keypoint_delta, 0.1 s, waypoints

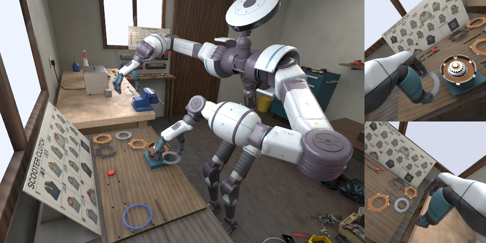R -290 361 1119, 0 100 -1, -85 0 -53, 86, tips 22 5 153, 30 111 155, 6 112 154. L -14 521 733, -1 100 0, 89 1 45, 71, tips 21 -13 153, 30 -102 155, 6 -106 154. Base. Camera 647, 3 44 90, 100 -8 0

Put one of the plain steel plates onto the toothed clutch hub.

R500501500497500497504500502t500500500i500500500m500500500 L483491527490498491516500505t501488499i500505500m500504500 B500500500
